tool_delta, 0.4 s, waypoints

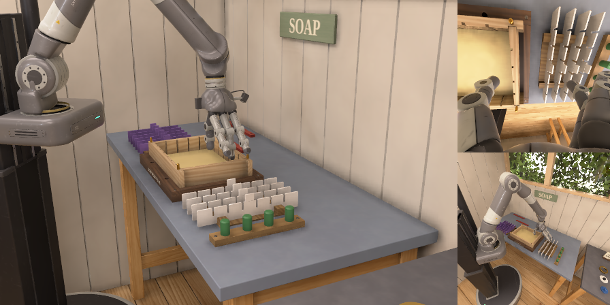R -31 428 1355, 5 99 -10, 40 -12 -91, 137, tips 0 -82 176, 30 121 160, 0 79 178, -30 124 157. Base. Camera 575, 0 31 95, 100 2 0

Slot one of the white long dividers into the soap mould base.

R501515502501499500471t500511500i500503497m500480500r500500500 B500500499
